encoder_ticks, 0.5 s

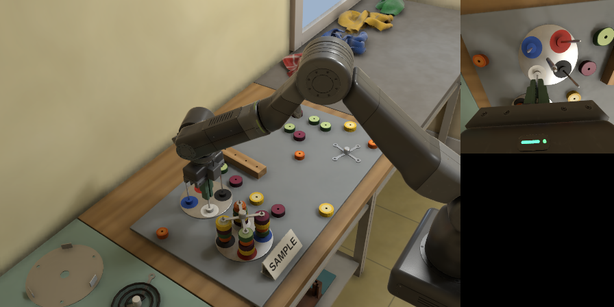R joints -23 56 62 0 62 23, 662 184 78, 0 0 -100, 0 -100 0, 3. Torso joints 449. Base. Camera -3 862 983, 50 -59 -63, -79 -60 -6
1787,2687,2749,2048,2756,2305,3,449,0,0,2048

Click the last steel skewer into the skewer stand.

1787,2699,2752,2048,2741,2305,0,449,0,0,2048
